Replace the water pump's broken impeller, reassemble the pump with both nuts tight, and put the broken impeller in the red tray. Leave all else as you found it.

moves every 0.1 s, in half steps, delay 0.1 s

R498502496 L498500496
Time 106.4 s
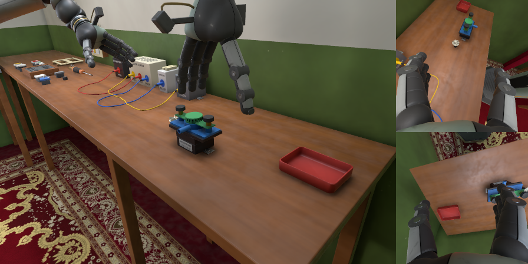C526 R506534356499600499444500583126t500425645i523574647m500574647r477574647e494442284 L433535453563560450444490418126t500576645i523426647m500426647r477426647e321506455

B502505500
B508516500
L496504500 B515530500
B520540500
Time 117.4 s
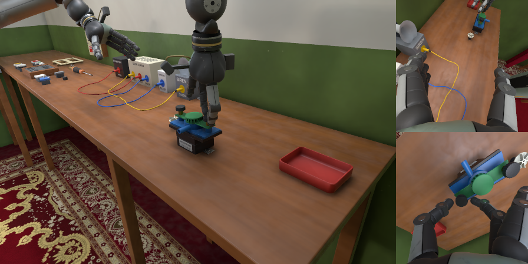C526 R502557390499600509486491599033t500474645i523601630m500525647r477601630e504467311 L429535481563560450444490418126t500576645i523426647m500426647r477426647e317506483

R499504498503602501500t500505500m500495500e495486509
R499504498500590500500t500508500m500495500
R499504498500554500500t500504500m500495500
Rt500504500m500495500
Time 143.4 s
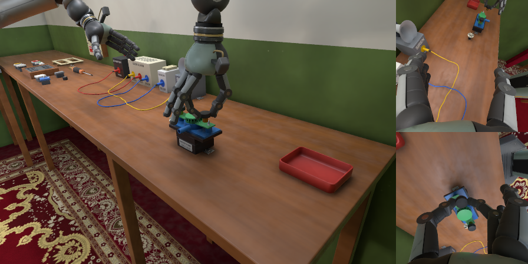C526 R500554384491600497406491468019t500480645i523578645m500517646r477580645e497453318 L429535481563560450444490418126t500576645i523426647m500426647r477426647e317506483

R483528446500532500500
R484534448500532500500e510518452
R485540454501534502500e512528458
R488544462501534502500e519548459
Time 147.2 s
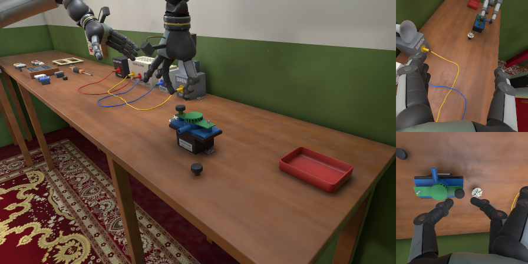C526 R485549409493600506426490567033t500474645i523602629m500524646r477603629e496458332 L429535481563560450444490418126t500576645i523426647m500426647r477426647e317506483

R501522497
R502540495t500502500m500499500
R502544495t500505500m500495500
R500538496m500492500
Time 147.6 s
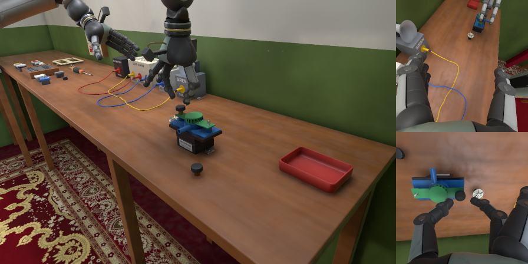C526 R485553409493600506426490567033t500474645i523602629m500524646r477603629e497460332 L429535481563560450444490418126t500576645i523426647m500426647r477426647e317506483

R499522498t500505500m500496500
R499508498t500505500m500496500
Rt500505500m500501500
Rt500504499i500499501m500492498r500499501
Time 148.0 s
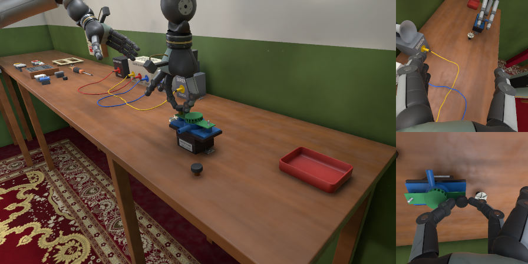C526 R485558409493600506426490567023t500478645i523602629m500519646r477603629e498463333 L429535481563560450444490418126t500576645i523426647m500426647r477426647e317506483

Rt500509496i500494505m500484494r500494505
Rt500514494m500476490
R499502498500494500500i500494505m500478490r500494505
R499500498499458498500t500514495i500494505m500478491r500494505
R499500498499420498500i500493505r500494505e482474519
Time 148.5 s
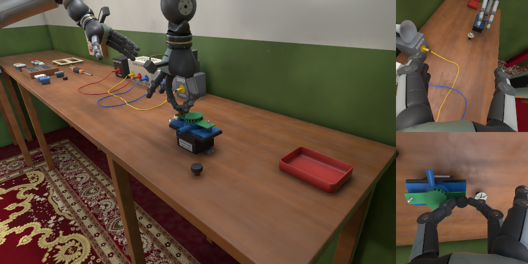C526 R485558409493600506425490565019t500480645i523597634m500517646r477597634e498463333 L429535481563560450444490418126t500576645i523426647m500426647r477426647e317506483

R499500498500404500500i500493505r500493505
R499500498500402500500i500493504
R499502498500402500500t500515494i500493504
R499500498499400498500i500494504r500497502e468468531
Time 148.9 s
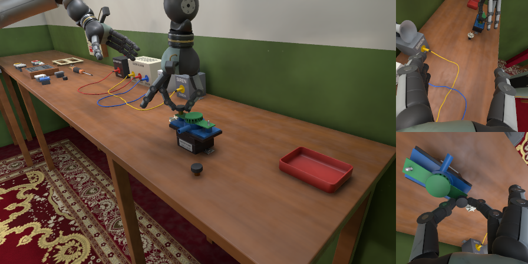C526 R485558409490600500401490504019t500480645i523589639m500517646r477590639e494458338 L429535481563560450444490418126t500576645i523426647m500426647r477426647e317506483

R497500499499400498500i500494503r500496502
R497500499499402498500
R497500499500402500500
R497502499500400500500i500497501r500496502
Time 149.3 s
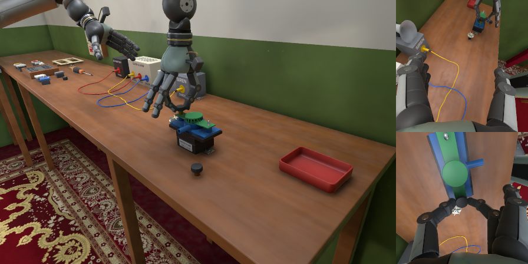C526 R485558409493600494419490443019t500480645i523582643m500517646r477586642e488452344 L429536481563560450444490418126t500576645i523426647m500426647r477426647e317506483

R497500497500400500500e476482519
R497500497500398500500
R497502497500400500500i500498501r500497501e489492509
R497500497499402498500
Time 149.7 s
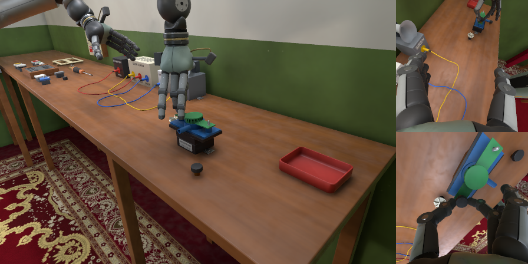C526 R485558409499600490490490401019t500480645i523579644m500517646r477582643e482448348 L429536481563560450444490418126t500576645i523426647m500426647r477426647e317506483

R497502497500402500500r500497501e496494500
R497502497500400500500e499496494
R496500495500398500500e502496490
R496500495499400498500
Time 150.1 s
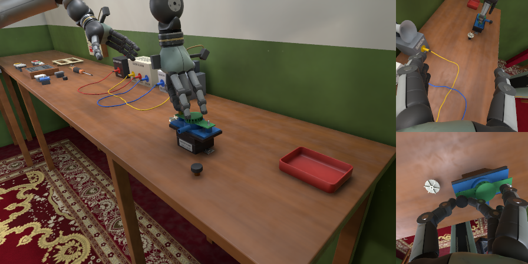C526 R485558409506600492561490421019t500481644i523577645m500517646r477579645e481446349 L429535481563560450444490418126t500576645i523426647m500426647r477426647e317506483

R498502494500400500500e505494487
R498500494500406500500t500511496m500483493
R498500496500424500500t500504499m500494498
R498500496500450500500t500499500m500500501
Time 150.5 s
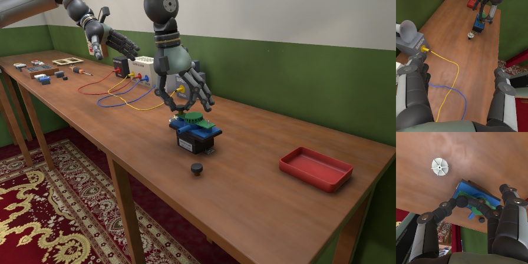C526 R485558409509600498598490483019t500481644i523577645m500518646r477579645e481444346 L429535481563560450444490418126t500576645i523426647m500426647r477426647e317506483

R498500496500492500500m500501500
R498498496502532499500t500499500
R499498498503566501500t500499500m500500499
R499498498501592502500t500497500m500501499
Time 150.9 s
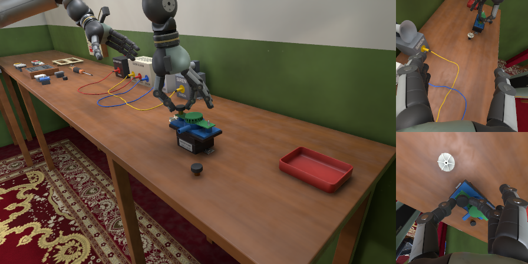C526 R485558409510599499599490493023t500479645i523577645m500520647r477579645e481443345 L429535481563560450444490418126t500576645i523426647m500426647r477426647e317506483

R501498497500600500500t500495500i500508496m500504499r500508496
R500500500500602500500i500514492m500505500r500514492
R502500499501600502500i500514492m500503500r500514492
R501502497501602502500i500513491r500513491
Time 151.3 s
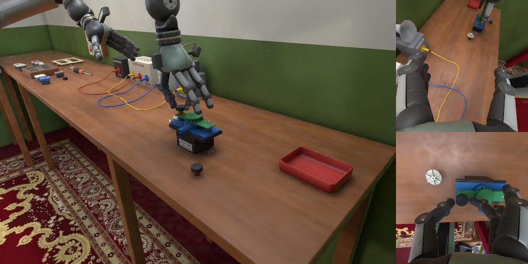C526 R485557409507600493570490429030t500476645i523584642m500523646r477585642e484449347 L429535481563560450444490418126t500576645i523426647m500426647r477426647e317506483

R501502497502602499500t500499500i500511493r500511492
R501502497500602500500i500508494r500509493
R501500497501602502500i500506495
R501500497500600500500i500503497e518524490
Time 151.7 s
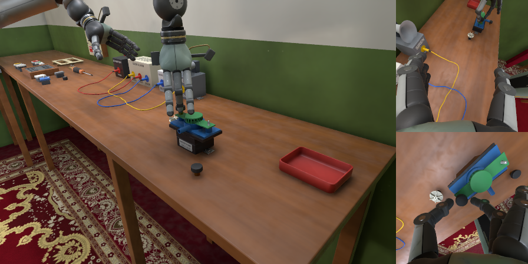C526 R485557409501600491509491401032t500474645i523598633m500524646r477598633e489456346 L429535481563560450444490418126t500576645i523426647m500426647r477426647e317506483

R500502496500602500500
R500502496502602499500i500504496r500501499e513510484
R500502496502600499500i500504496
R501500497501600502500e517516479
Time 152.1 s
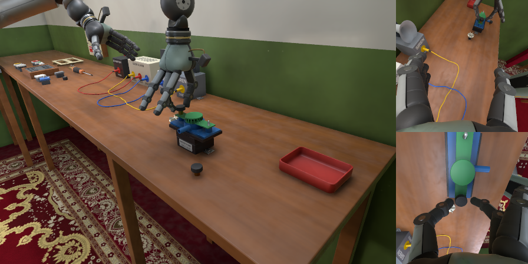C526 R485557409494600493430491429033t500474645i523599633m500524646r477602630e493460343 L429535481563560450444490418126t500576645i523426647m500426647r477426647e317506483

R501502497501602502500i500504496e515510478
R500502496501602502500e512504477
R498500496503600501500
R498500496502602499500
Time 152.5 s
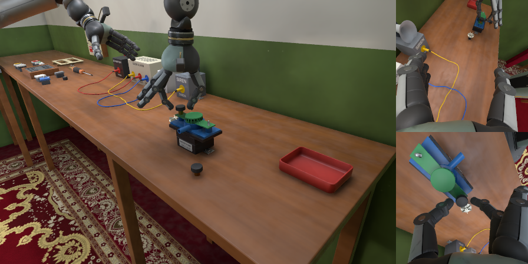C526 R485557409490600500401490497033t500474645i523598633m500524646r477602629e497463337 L429535481563560450444490418126t500576645i523426647m500426647r477426647e317506483

R499502494500602500500i500504496e514520481
R498502496501602502500e504498485
R498502496501602502500
R498502496501602502500e505506491
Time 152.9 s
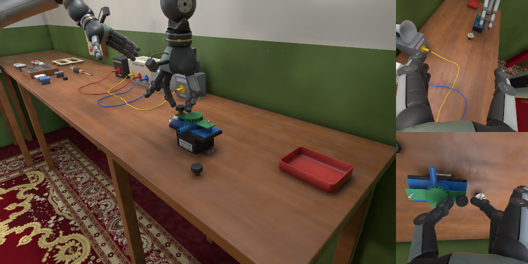C526 R485557408493600506421491560033t500474645i523598633m500524646r477603629e500466333 L429536481563560450444490418126t500576645i523426647m500426647r477426647e317506483

R498504496503600501500i500504496e499498498
R497504499502602499500t500501500i500505496m500499500e495490504
R497504497501602502500t500505500m500495500
R497504497501594502500m500492500e490488513
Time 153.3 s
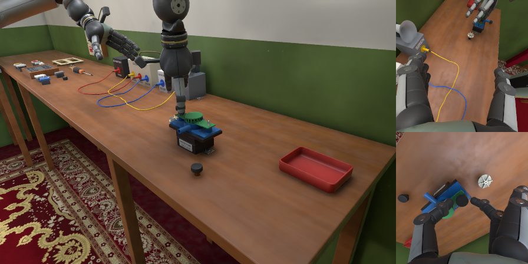C526 R485558408500600510495490599032t500474645i523598633m500524646r477603629e500466332 L429535481563560450444490418126t500576645i523426647m500426647r477426647e317506483

R499504498500558500500m500496500
R499500498500520500500t500505500m500499500
Rm500501500
Rt500502500
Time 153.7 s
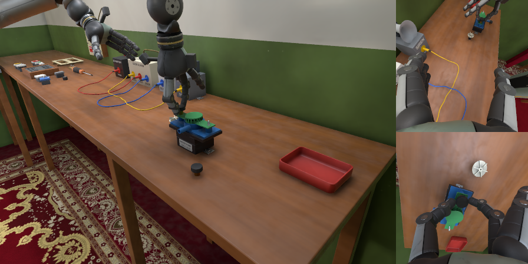C526 R485558409504600508540491591023t500479645i523602630m500520647r477603629e499465334 L429535481563560450444490418126t500576645i523426647m500426647r477426647e317506483

R501502497502492499500t500504498i500500499m500490497r500498502
R501502497502456499500t500509496i500497503m500482493r500495505e498488494
R501502497499418498500t500513495i500494505m500479492r500494505
R501502497499400498500i500493505r500494505
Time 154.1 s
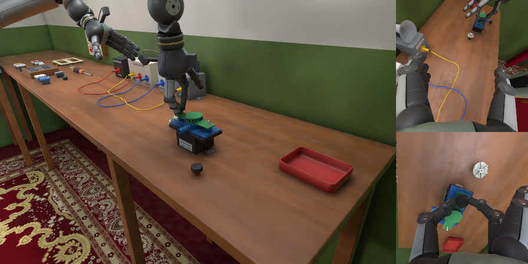C526 R485558408503600509534490594021t500480645i523600631m500519646r477602630e499464333 L429535481563560450444490418126t500576645i523426647m500426647r477426647e317506483

R501500497500398500500i500493505m500481493r500494505e493484499
R501500497500396500500i500493505m500482493r500494505
R501502497499398498500i500493504r500493505
R501502497499398498500i500493504e484478518
